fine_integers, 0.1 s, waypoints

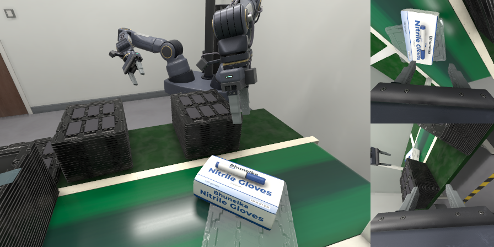R 421 -160 942, 48 73 -49, 15 -62 -77, 58. L 640 390 981, 14 26 -96, -99 1 -14, 70. Camera 1129 506 1240, -74 -44 -51, -49 87 -3
42118,-15951,94194,-21485,1070,-6358,5823,64010,38958,98106,-20209,20115,1257,7028

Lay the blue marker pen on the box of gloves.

42239,-15993,94151,-21575,1107,-6322,5823,63546,38787,98940,-20280,20163,1385,7028
